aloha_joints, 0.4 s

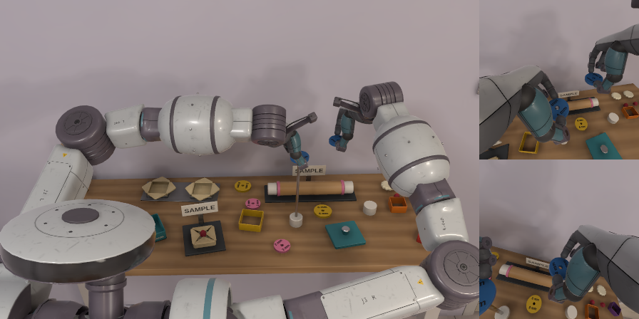R joints -34 102 94 94 94 -73 27, 746 -524 248, 4 26 -96, 100 -9 1, 28, tips 25 26 134, 24 91 136, 9 56 79. L joints 148 -6 -85 89 69 -83 117, 658 -406 254, 8 -42 -90, -98 -18 -1, 28, tips 24 -25 135, 25 -90 135, 9 -56 79. Torso joints 275. Camera -388 -297 1015, 81 5 -59, 3 -100 -3
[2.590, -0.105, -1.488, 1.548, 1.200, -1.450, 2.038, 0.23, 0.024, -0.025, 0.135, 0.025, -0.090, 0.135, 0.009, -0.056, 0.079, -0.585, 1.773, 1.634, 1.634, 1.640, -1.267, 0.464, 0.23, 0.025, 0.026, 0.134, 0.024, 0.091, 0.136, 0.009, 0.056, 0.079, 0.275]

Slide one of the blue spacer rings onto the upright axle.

[2.530, -0.103, -1.554, 1.604, 1.132, -1.415, 2.109, 0.11, 0.026, -0.049, 0.127, 0.029, -0.067, 0.125, 0.009, -0.056, 0.079, -0.586, 1.773, 1.634, 1.635, 1.640, -1.267, 0.465, 0.11, 0.026, 0.049, 0.125, 0.029, 0.067, 0.126, 0.009, 0.056, 0.079, 0.276]
